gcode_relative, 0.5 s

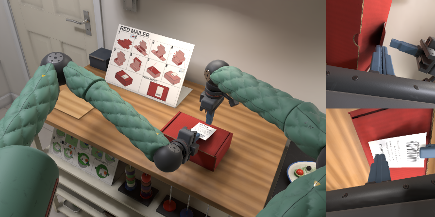R 816 -73 124, 0 0 -100, -100 3 0, 0. L 726 -64 108, 95 -2 -31, 31 -1 95, 0. Base. Camera -3 -335 817, 69 39 -61, 52 -85 4

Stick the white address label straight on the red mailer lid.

T1 G91 G1 X-0.1 Y4.6 Z-32.9 A0.0 B0.1 C0.3 S0.0
T2 G91 G1 X-2.8 Y-1.4 Z-9.9 A0.0 B0.0 C0.0 S15.0
M100 (base) -0.1 0.0 0.0
